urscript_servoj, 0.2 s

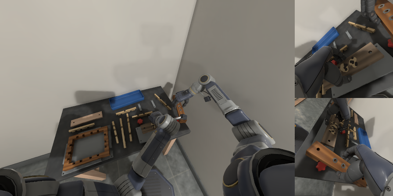R joints 50 63 -68 65 92 -90 -80, 515 -255 121, 0 0 -100, 0 100 0, 34, tips 17 21 124, 24 70 126, 7 70 125, -10 43 56, -22 42 51. L joints -79 30 32 88 -47 -92 52, 409 -92 94, 0 -1 -100, -96 -26 0, 49, tips 16 -15 125, 24 -80 126, 6 -80 125, -10 -42 56, -22 -41 51. Torso joints 613. Base. Camera 112 -8 672, 67 -4 -74, -7 -100 0
servoj([0.8707, 1.0953, -1.1930, 1.1330, 1.6131, -1.5713, -1.4040]) # right
rq_move(164) # right
set_thumb([0.017, 0.021, 0.124]) # right
set_index([0.024, 0.070, 0.126]) # right
set_middle([0.007, 0.070, 0.125]) # right
set_ring([-0.010, 0.043, 0.056]) # right
set_little([-0.022, 0.042, 0.051]) # right
servoj([-1.3730, 0.5212, 0.5519, 1.5431, -0.8282, -1.6031, 0.9109]) # left
rq_move(124) # left
set_thumb([0.016, -0.015, 0.125]) # left
set_index([0.024, -0.080, 0.126]) # left
set_middle([0.006, -0.080, 0.125]) # left
set_ring([-0.010, -0.042, 0.056]) # left
set_little([-0.022, -0.041, 0.051]) # left
set_torso([0.613])
set_base([0.000, 0.000, 0.0000])

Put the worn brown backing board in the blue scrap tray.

servoj([0.8710, 1.0957, -1.1928, 1.1343, 1.6132, -1.5716, -1.4029]) # right
rq_move(203) # right
set_thumb([0.019, 0.050, 0.115]) # right
set_index([0.022, 0.055, 0.121]) # right
set_middle([0.006, 0.057, 0.120]) # right
set_little([-0.021, 0.042, 0.051]) # right
servoj([-1.3864, 0.5609, 0.5725, 1.5673, -0.8584, -1.6336, 0.8638]) # left
rq_move(163) # left
set_thumb([0.019, -0.059, 0.109]) # left
set_index([0.022, -0.056, 0.121]) # left
set_middle([0.005, -0.056, 0.118]) # left
set_ring([-0.011, -0.042, 0.056]) # left
set_little([-0.021, -0.041, 0.051]) # left
